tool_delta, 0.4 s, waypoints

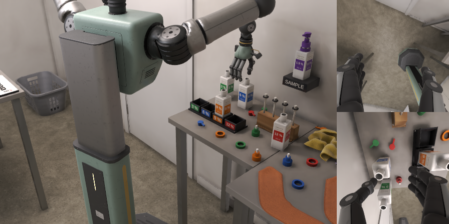R 335 677 1579, -1 100 0, -77 -1 -64, 71, tips 0 -45 144, 23 44 147, 0 43 147, -23 43 147. L -313 563 1867, 0 100 0, 81 0 -58, 126, tips 0 76 145, 23 -74 147, 0 -74 147, -23 -74 147. Base. Camera 1720, -2 48 88, 100 3 0

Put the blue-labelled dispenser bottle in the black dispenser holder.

R496459506501500500501t500500500i500500500m500500500r500500500 L500500500 B500500500
